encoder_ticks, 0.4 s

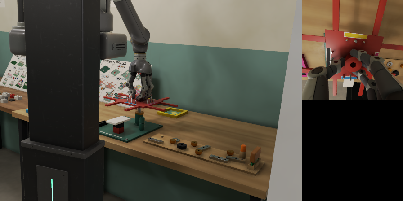R joints -30 52 -34 120 52 32 42, 497 -20 959, -2 -5 -100, -19 -98 5, 41, tips 0 -32 175, 30 1 176, 0 32 179, -30 8 178. Torso joints 975. Base. Camera -848 -532 1267, 92 31 -22, 33 -94 5
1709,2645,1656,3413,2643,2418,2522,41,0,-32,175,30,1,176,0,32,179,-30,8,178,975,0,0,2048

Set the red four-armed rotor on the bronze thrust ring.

1710,2656,1662,3409,2653,2408,2524,26,0,-3,163,30,-6,173,0,8,171,-30,-7,171,975,0,0,2048
